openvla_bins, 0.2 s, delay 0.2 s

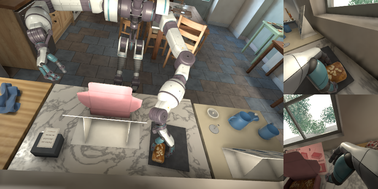R -487 -125 862, 59 65 48, -24 71 -66, 40, tips 21 27 153, 30 88 155, 6 88 154. L 112 354 896, -38 82 43, -91 -41 -3, 67, tips 21 -15 153, 30 -102 155, 6 -103 154. Base. Camera 917, 17 -64 -75

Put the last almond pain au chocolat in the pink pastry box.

128 128 128 128 128 128 86 128 128 128 128 128 128 128 128 128 128 128 128 128 128 128 102 128 125 127 128 130 127 128 131 128 128 128 128
